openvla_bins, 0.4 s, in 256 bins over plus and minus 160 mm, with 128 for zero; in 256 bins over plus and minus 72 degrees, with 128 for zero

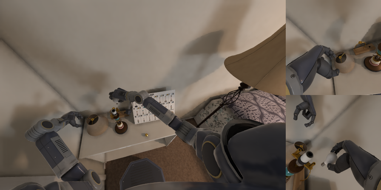R -196 32 688, -42 29 86, -84 -47 -25, 39, tips 15 19 124, 24 73 125, 6 73 125, -10 43 56, -22 41 51. L -417 176 631, 19 56 81, 39 71 -59, 44, tips 15 -17 124, 24 -76 126, 6 -77 126, -10 -40 66, -21 -39 59. Base. Camera 922, 0 -64 -77

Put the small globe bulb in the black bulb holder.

124 141 88 128 117 115 65 128 128 128 128 128 128 128 128 128 128 128 128 128 128 128 128 128 128 128 128 128 118 128 128 128 128 128 128 128 128 128 128 128 128 128 128 128 128 128 128
